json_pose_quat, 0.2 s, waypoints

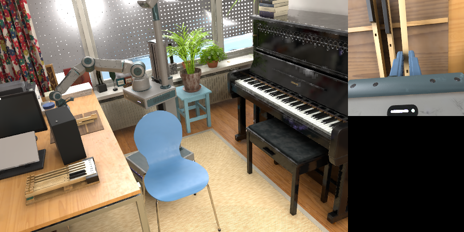R 626 -110 92, -31 9 -94, 29 96 0, 10. Base. Camera 1172 2060 1039, -50 -74 -44, -79 60 -12
{"arm": {"position": [0.626, -0.110, 0.092], "rotation": [0.165, -0.145, -0.975, -0.023], "gripper": 0.010}, "base": [0.000, 0.000, 0.000]}

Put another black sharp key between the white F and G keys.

{"arm": {"position": [0.607, -0.100, 0.106], "rotation": [0.164, -0.175, -0.970, -0.028], "gripper": 0.000}}
